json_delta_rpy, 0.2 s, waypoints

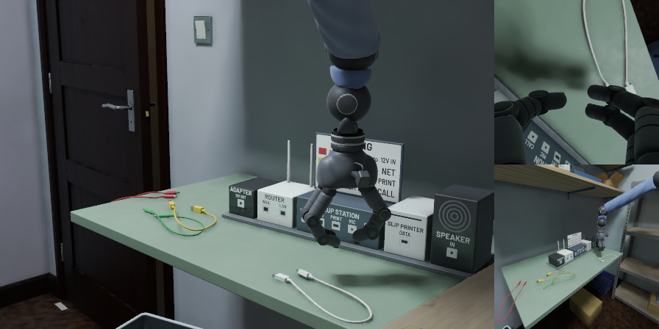R 746 -451 71, 2 1 -100, -88 47 -1, 27, tips 0 -26 159, 15 24 160, -15 24 160. Base. Camera -68 -1240 474, 58 78 -22, 80 -60 0

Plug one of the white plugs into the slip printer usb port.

{"arm": {"position": {"x": -28.8, "y": 17.6, "z": -10.8}, "rotation": {"roll": -0.3, "pitch": 0.4, "yaw": 17.5}, "thumb": {"thumb_x": 0.0, "thumb_y": -0.6, "thumb_z": 0.5}, "index": {"index_x": 0.0, "index_y": 0.2, "index_z": -0.1}, "middle": {"middle_x": 0.0, "middle_y": -0.2, "middle_z": 0.4}}, "base": {"forward": -0.2, "left": 0.1, "turn_left": 0.0}}
